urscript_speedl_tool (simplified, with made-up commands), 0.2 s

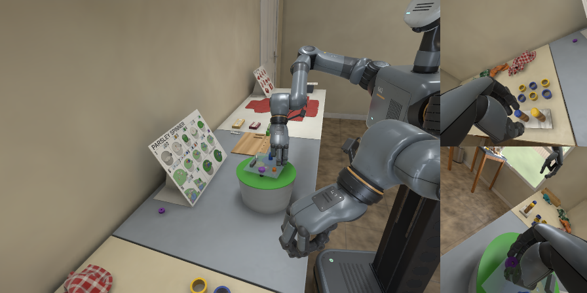R 199 490 778, 0 100 1, -23 1 -97, 16, tips 16 31 123, 25 63 124, 6 64 124, -13 42 57. L 131 373 301, 1 100 1, 99 -1 12, 23, tips 16 -27 124, 25 -67 125, 6 -67 125, -13 -40 66. Base. Camera 662, -4 47 88, 100 7 0

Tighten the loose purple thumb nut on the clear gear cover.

right: speedl(in_tool([0.000, 0.000, 0.000, 0.01, 0.02, 0.92]), a=5)
right: rq_move(251)
right: set_thumb([0.000, 0.000, 0.000])
right: set_index([0.000, 0.000, 0.000])
right: set_middle([0.000, 0.000, 0.000])
right: set_ring([0.000, 0.000, 0.000])
left: speedl(in_tool([0.000, 0.000, 0.000, 0.00, 0.00, 0.00]), a=5)
left: rq_move(193)
left: set_thumb([0.000, 0.000, 0.000])
left: set_index([0.000, 0.000, 0.000])
left: set_middle([0.000, 0.000, 0.000])
left: set_ring([0.000, 0.000, 0.000])
set_base([0.000, 0.000, 0.00])
